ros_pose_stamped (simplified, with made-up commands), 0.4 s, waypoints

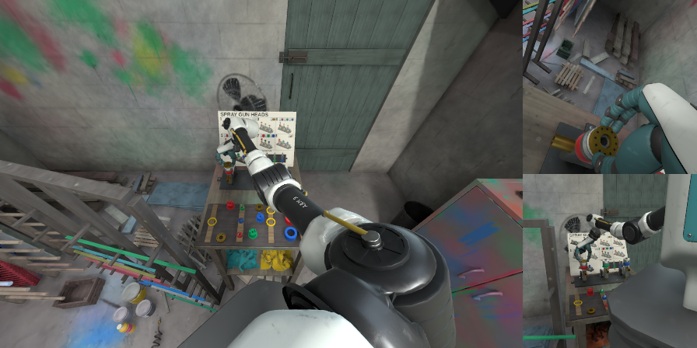R 647 -338 962, 1 0 -100, 77 64 1, 30, tips 15 24 124, 24 69 125, 6 70 125, -10 43 56, -22 42 51. Base. Head -40 45. Camera 57 -56 1538, 54 -45 -71, -64 -77 0
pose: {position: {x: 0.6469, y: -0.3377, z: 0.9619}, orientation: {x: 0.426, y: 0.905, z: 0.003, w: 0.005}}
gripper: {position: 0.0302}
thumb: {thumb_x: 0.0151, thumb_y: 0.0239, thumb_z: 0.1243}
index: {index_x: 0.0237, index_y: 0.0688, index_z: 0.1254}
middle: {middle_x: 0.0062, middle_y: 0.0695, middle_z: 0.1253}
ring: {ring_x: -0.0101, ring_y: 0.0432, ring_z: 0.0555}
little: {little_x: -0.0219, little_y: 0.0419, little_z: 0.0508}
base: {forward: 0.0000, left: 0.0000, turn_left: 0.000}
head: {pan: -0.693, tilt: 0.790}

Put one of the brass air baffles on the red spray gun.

pose: {position: {x: 0.6468, y: -0.3377, z: 0.9614}, orientation: {x: 0.423, y: 0.906, z: -0.001, w: 0.003}}
gripper: {position: 0.0305}
thumb: {thumb_x: 0.0151, thumb_y: 0.0223, thumb_z: 0.1243}
index: {index_x: 0.0237, index_y: 0.0693, index_z: 0.1253}
middle: {middle_x: 0.0062, middle_y: 0.0701, middle_z: 0.1253}
ring: {ring_x: -0.0103, ring_y: 0.0436, ring_z: 0.0553}
little: {little_x: -0.0215, little_y: 0.0419, little_z: 0.0508}
base: {forward: 0.0002, left: -0.0001, turn_left: 0.000}
